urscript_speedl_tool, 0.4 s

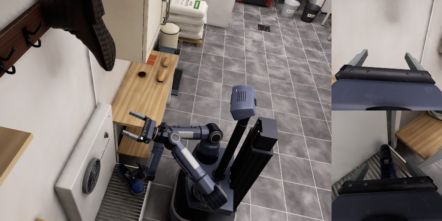R -86 1715 999, -51 67 54, 73 0 69, 110. L -87 925 783, -93 -32 17, 18 0 98, 110. Camera 2073, 7 73 69, 100 -9 0

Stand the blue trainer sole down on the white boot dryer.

halt
